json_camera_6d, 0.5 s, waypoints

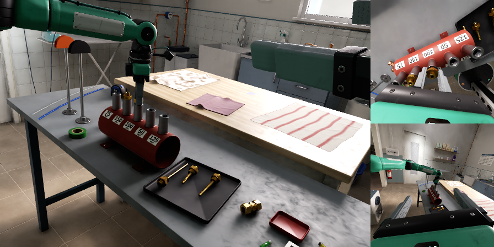R 112 -75 225, -48 -33 81, 85 -41 33, 110. L -151 -79 891, -11 91 40, 24 41 -88, 29. Camera 1291, 11 -91 -40
{"right": {"position": [0.112, -0.075, 0.225], "rotation": [-0.222, -0.851, -0.477, 0.851, -0.408, 0.331], "gripper": 0.110}, "left": {"position": [-0.151, -0.079, 0.891], "rotation": [0.964, 0.003, 0.264, 0.240, 0.413, -0.878], "gripper": 0.029}}

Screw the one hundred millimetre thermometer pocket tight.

{"right": {"position": [0.113, -0.075, 0.225], "rotation": [-0.222, -0.850, -0.478, 0.851, -0.408, 0.330], "gripper": 0.110}, "left": {"position": [-0.150, -0.079, 0.892], "rotation": [0.598, 0.382, -0.705, -0.794, 0.157, -0.588], "gripper": 0.000}}
